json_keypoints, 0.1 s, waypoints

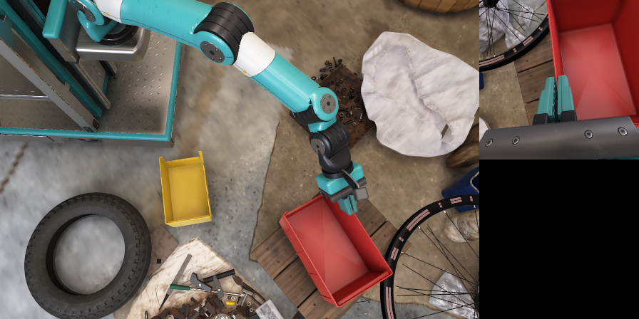R 841 -538 435, 39 -66 -64, -85 -52 2, 3. Camera 579 -689 1229, 0 31 -95, 100 5 1
{"arm": {"points": [794.3, -458.7, 511.7, 850.4, -532.2, 434.3, 830.9, -544.1, 434.8]}}

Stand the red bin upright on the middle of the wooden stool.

{"arm": {"points": [795.6, -456.7, 494.6, 850.3, -531.7, 418.0, 833.2, -542.1, 418.6]}}
